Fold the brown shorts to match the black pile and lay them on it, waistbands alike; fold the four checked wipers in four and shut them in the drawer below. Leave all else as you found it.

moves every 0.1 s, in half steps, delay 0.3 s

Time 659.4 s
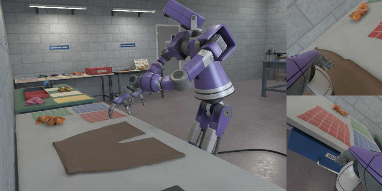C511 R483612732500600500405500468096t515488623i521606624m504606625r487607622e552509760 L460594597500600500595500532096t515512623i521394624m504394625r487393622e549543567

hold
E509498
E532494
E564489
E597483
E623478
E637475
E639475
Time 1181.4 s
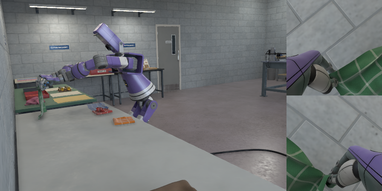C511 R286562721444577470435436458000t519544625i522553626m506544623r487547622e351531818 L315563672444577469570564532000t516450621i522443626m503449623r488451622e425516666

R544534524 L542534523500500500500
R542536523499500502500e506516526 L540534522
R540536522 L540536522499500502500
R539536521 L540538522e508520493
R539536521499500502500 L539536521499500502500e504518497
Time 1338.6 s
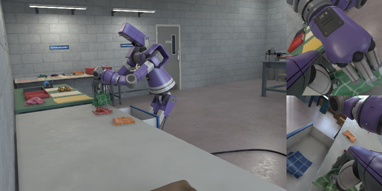C511 R416586763500600501546501411000t518549619i522563625m504560625r487556622e426569844 L398586754500600500546500411000t518452620i522438625m504441624r488444621e474559716

hold
R500500500
hold
hold
hold
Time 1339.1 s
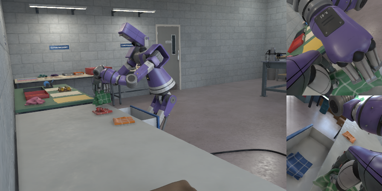C511 R417585763500600501546501411000t518549619i522563625m504560625r487556622e426569844 L398585754501600500546500411000t518452620i522438625m504441624r488444621e474558716

hold
hold
hold
hold
hold
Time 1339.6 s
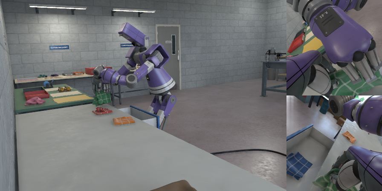C511 R417585763500600501546501411000t518549619i522563625m504560625r487556622e426569844 L398585754501600500546500411000t518452620i522438625m504441624r488444621e474558716

hold
hold
hold
hold
R509500500499498502500 L509500500
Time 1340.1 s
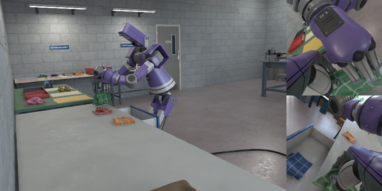C511 R417585763500600501546501411000t518549619i522563625m504560625r487556622e426569844 L398585754501600500546500411000t518452620i522438625m504441624r488444621e474558716

R519502503 L519500503
R528502506502498501500 L528502504502498501500
R536502506 L534504505
R540506506504498502500 L541506504504498502500
R540508506 L543506505504498502500
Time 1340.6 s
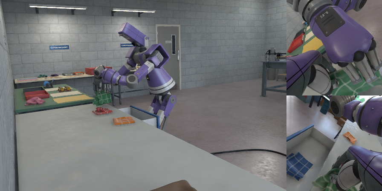C511 R419585764500600501547501412000t518549619i522563625m504560625r487556622e427570845 L401585754500600500546500411000t518452620i522438625m504441624r488444621e477561715

R542508507502498501500 L543508505504498502500
R542508507502498501500 L542510507502498501500
R542510507504498502500 L542512507502498501500e539528496
R542512507504498502500 L541512504504498502500
R542512507504498502500 L541512504505498503500
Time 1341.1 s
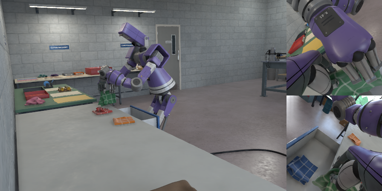C511 R430587766498600503549503413000t518549619i522563625m504560625r487556622e430572847 L412587756498600503548503412000t518452620i522438625m504441624r488444621e487567711

R542512507505498503500 L541512504505498503500
R540516506505498503500 L540516506506500501500
R540518506505498503500 L540518506506500501500
R542518507505498503500 L542520507505498503500
R541520509508500502500 L540520506507498504500
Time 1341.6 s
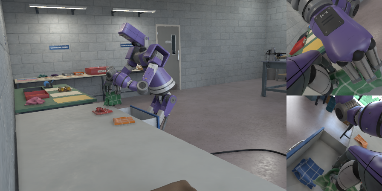C511 R441590768495600507550508414000t518549619i522563625m504560625r487556622e433575848 L423590757495600506550508414000t518452620i522438625m504441624r488444621e499574710

R537522507507500504500 L538522505507500504500
R535524503505498503500 L536524506505500503500
R532526504505498503500 L532526504505500503500
R529526505507500504500 L529528502507500504500
R529530502509500505500 L527530501509498505500
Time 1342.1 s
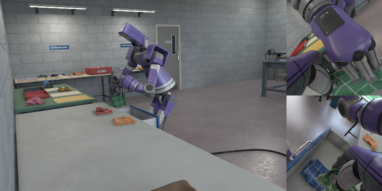C511 R452596770492599512550515415000t518549619i522563625m504560625r487556622e438579847 L434595759492599512550514415000t518452620i522438625m504441624r488444621e513578709

R527534501511498506500 L528534499511498506500
R525536500512498507500t501519490 L525536500512500507500
R522538501511498508500 L523538499512500507500
R522540501511498508500 L523542499512498507500
R521542500511500506500m501491496 L522544498511498506500
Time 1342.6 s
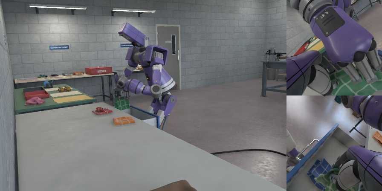C511 R459604771488597520550524417000t518549619i522563625m504560625r487556622e442582845 L442604760488597520550523417000t518452620i522438625m504441624r488444621e527581711

R517542498511500506500i498479492 L515542497511498506500
R513542498511498506500 L513544498512498507500
R509540496510498508500 L509542496510500508500
R508542498510500508500 L509542496510500508500
R508540498509500505500 L506540497509500505500t501480489
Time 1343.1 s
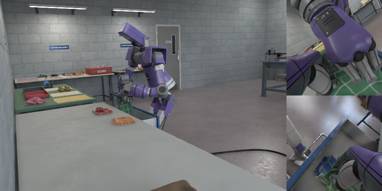C511 R464615771481593531549536421000t518549619i521563625m504560625r487556622e446584842 L447615760481594530549535421000t518452620i522438625m504441624r488444621e538582714

R506536497507500504500 L505536498507500504500
R504530497506500506500 L504530497506500506500
R502522496504500505500 L501522498505500503500
R501512498 L501512498
L500504500500500500500
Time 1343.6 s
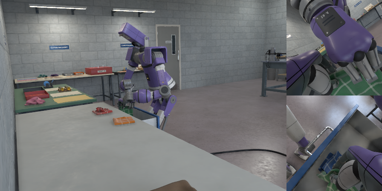C511 R466626770476589538547545424000t518549620i520563625m504560625r487556622e449586839 L449625759476589538547545424000t518452620i522438625m504441624r488444621e541584718

L500500500
hold
hold
hold
hold
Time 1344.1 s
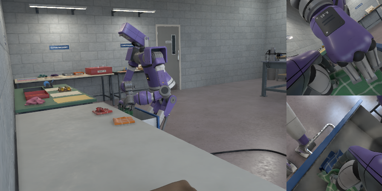C511 R466628770475588540546547425000t518549620i520563625m504560625r487556622e450586838 L449628759475589539547546425000t518452620i522438625m504441624r488444621e541584718

hold
R502500496 L502502496
R504502493 L504502493
R506504489 L505504491
R508504490 L505504491
R508504490 L505504491
R507504492 L505504491
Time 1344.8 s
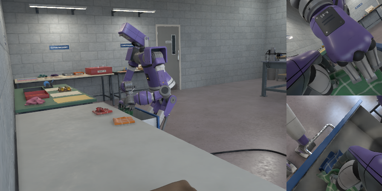C511 R467628769475588540546547425000t518549620i520563625m504560625r487556622e450586837 L449628758475589539547546425000t518452620i522438625m504441624r488444621e541584718

R505504491 L505504491502500501500
R505504491 L505504491
R505504491 L506506489
R507504492 L505506491
R507504492 L505504491
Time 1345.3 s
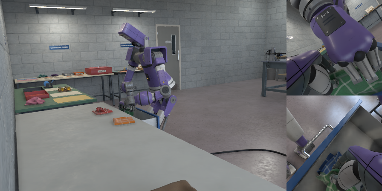C511 R468629767475588540546547425000t518549620i520563625m504560625r487556622e451587835 L451629756475588540546547425000t518452620i522438625m504441624r488444621e542583717

R505506491501500498500 L505504491
R505506491 L505506491
R505506491 L505506491
R507506492 L505506491
R507506492 L505506491
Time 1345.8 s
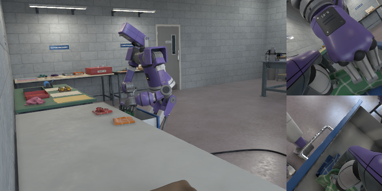C511 R470631764475588540547547425000t518549620i520563625m504560625r487556622e453587832 L452630753475588540546547425000t518452620i522438625m504441624r488444621e543583717

R505506491 L504506493
R505506491 L504506493
R505506491 L505506491
R507506492 L505506491
R506506494502500501500 L505508491502500501500
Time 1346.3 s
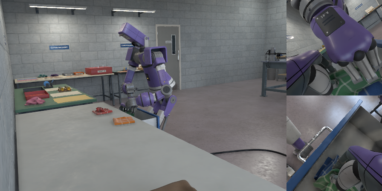C511 R471632762476588540547547425000t518549620i520563625m504560625r487556622e454588830 L453632751475588540546547425000t518452620i522438625m504441624r488444621e544582716

R504508493 L504508493
R505508491 L504508493
R505508491 L504506493
R504506493 L504506493
R504506493 L504508493
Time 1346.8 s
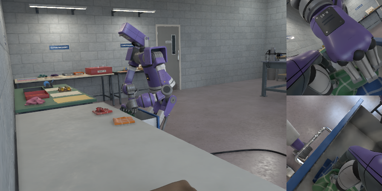C511 R472634760475588541547548425000t518549620i520563625m504560625r487556622e455588828 L455634749475588541546548425000t518452620i522438625m504441624r488444621e544582716

R506508494 L505508491
R506508494 L505508491
R505508491 L504508493
R505508491 L504508493
R504508493 L504508493
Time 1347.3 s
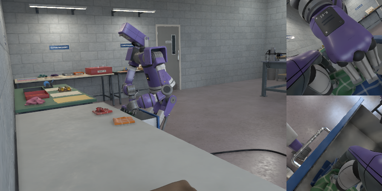C511 R474636758475588541547548425000t518549620i520563625m504560625r487556622e456588826 L456636747475588541546548425000t518452620i522438625m504441624r488444621e545582716

R504508493 L504508493502500501500
R504508493501500503500 L502506492
R504506493 L502506492
R504506493 L504508493
R506508494 L504508493
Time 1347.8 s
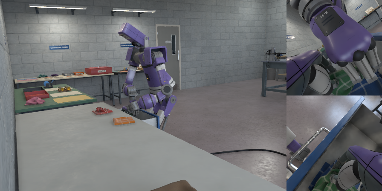C511 R475638756475588541546548426000t518549620i520563625m504560625r487556622e458588824 L457638745474587541546549426000t518452620i522438625m504441624r488444621e544582716

R506508494 L504508493
R504508493 L504508493
R504508493 L504508493
R504508493 L504508493
R504508493 L504508493
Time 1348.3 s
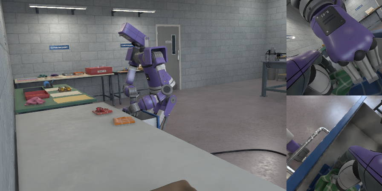C511 R476640754474587541546549426000t518549620i520563625m504560625r487556622e459588822 L458640743474587541546549426000t518452620i522438625m504441624r488444621e544582716

R504508493502500501500 L504508493
R504508493 L504508493502500501500
R504508493 L504510493
R504508493 L503510495
R504510493 L504508493
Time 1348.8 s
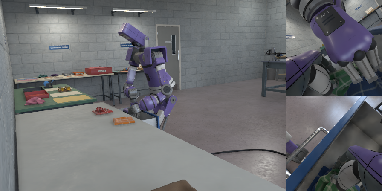C511 R477642752474587542546549426000t518549620i520563625m504560625r487556622e460588820 L459642741474587541546549426000t518452620i522438625m504441624r488444621e544582716

R503510495e498496492 L504508493
R505508496 L504508493
R504508493 L502510492
R504510493 L502510492
R504508493 L503508495
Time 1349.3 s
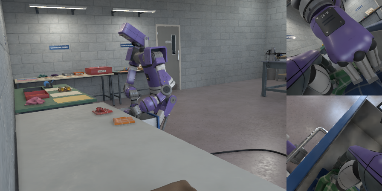C511 R478645750474587542546549426000t518549620i520563625m504560625r487556622e460587818 L460645739474587542546550426000t518452620i522438625m504441624r488444621e543582717

R504508493 L503508495
R504508493502500501500e497496489 L504508493502500501500
R502508496e492496489 L501508494
R501504498
L500500500
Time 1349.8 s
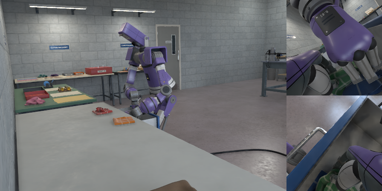C511 R479647748474587542546550426000t518549620i520563625m504560625r487556622e461587815 L461647738474587542546550426000t518452620i522438625m504441624r488444621e542583717

hold
hold
hold
hold
R500502500 L501502498
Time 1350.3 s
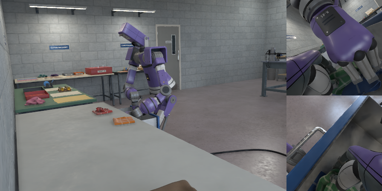C511 R479648748473587543546550426000t518549620i520563625m504560625r487556622e461587815 L461648737474586543545550426000t518452620i523438625m504441624r488444621e542583717

R501504498498500499500 L501504498498500499500
R502504496 L499506497
R502506496496500498500 L500506496496500498500
R502508496 L502508496
R502508496499502497500 L502508496496500498500
R502506496 L502506496
R501504498498500499500 L502504496
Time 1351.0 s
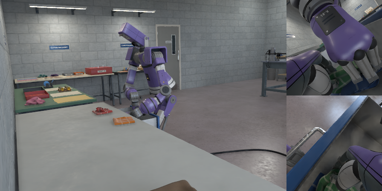C511 R479650747475588541546548425000t518549620i520563625m504560625r487556622e461587815 L462650736474588541546548425000t518452620i523438625m504441624r488444621e541583716

hold
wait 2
Rt500513494i500483494m500494498r500502500 Lt500487493i498516494m500506497r500498500
Rt498495501i500494498m500501500r500507500 Lt498504501i498505498m500498500r500493501
Rt497480504i500504499m500507500r500508499 Lt497519504i499495500m500492501r500491500
Rt497476505i500506500m500508501r500509500 Lt497522504i499493500m500491501r500491500
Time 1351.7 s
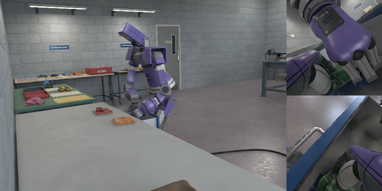C511 R480651747476588540546547425000t518549620i521563625m504560625r487557622e461587815 L462651736475588540546547425000t518452620i522438625m504441624r488443621e541583716

Rt498480503i500508501m500507501r500507500 Lt498519503i500492501r500494500
Rt500492501m500503500r500504500 Lt500508501
Rt500499500i500501500 Lt500502500i500499500
Lt500499500r500499500
Lt500499500
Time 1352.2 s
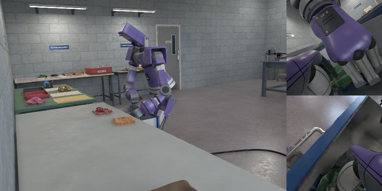C511 R480651747476588540546547425029t515524624i521568625m504569625r487569622e461587815 L462651736475588540546547425029t515476624i521431625m504432625r488432622e541583716

R501500498
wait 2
R500500500498500499500
R501500498 L502500496497500496500
R503500495496500498500 L504498493
R505498491495500497500 L505498491495500497500
